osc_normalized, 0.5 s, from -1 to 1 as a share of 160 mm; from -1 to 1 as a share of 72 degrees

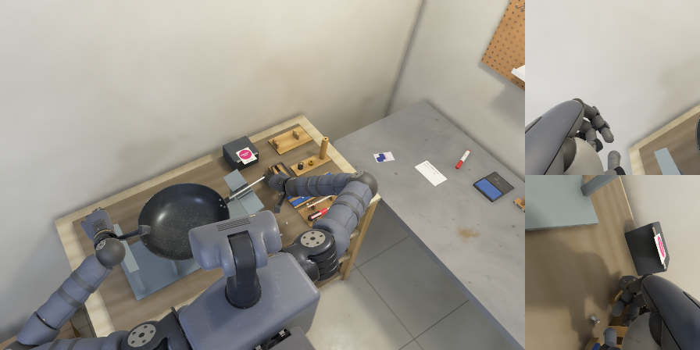R 551 -470 31, 14 -40 -91, 94 33 0, 7, tips 18 31 107, 18 63 108, 6 44 74, -10 40 66, -21 39 59. L 529 198 353, 42 0 -91, -91 0 -42, 4, tips 18 -33 106, 18 -61 107, 7 -43 74, -10 -40 66, -21 -39 60. Base. Camera -292 187 1478, 52 -34 -78, -54 -84 2

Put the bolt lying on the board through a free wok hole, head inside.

[-0.007, 0.007, -0.089, 0.000, 0.000, 0.000, 0.84, 0.000, 0.000, 0.000, 0.000, 0.000, 0.000, 0.000, 0.000, 0.000, 0.000, 0.000, 0.000, 0.000, 0.000, 0.000, 0.000, 0.000, 0.000, 0.000, 0.000, 0.000, 0.92, 0.000, 0.000, 0.000, 0.000, 0.000, 0.000, 0.000, 0.000, 0.000, 0.000, 0.000, 0.000, 0.000, 0.000, 0.000, 0.000, 0.000, 0.000]
